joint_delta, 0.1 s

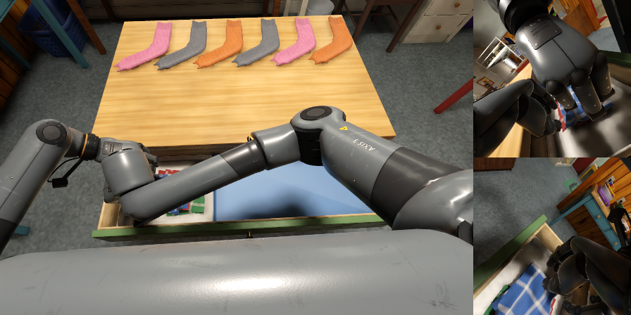R joints 60 3 -90 100 36 -65 21, 306 248 89, 20 -18 -96, 1 98 -19, 23, tips 17 27 124, 25 66 125, 6 66 125, -13 40 66. L joints -13 50 -3 121 92 -76 -74, 383 242 88, 7 -19 -98, 1 98 -19, 22, tips 17 -28 124, 25 -66 125, 6 -66 125, -13 -40 67. Torso joints 592. Base. Head -3 63. Camera 113 -3 662, 45 -3 -89, -6 -100 0

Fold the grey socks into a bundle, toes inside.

R498516513527497502503500t500500500i500500500m500500500r500501500 L500514506527490497531501t500500500i500499500m500499500r500500500 B500500500
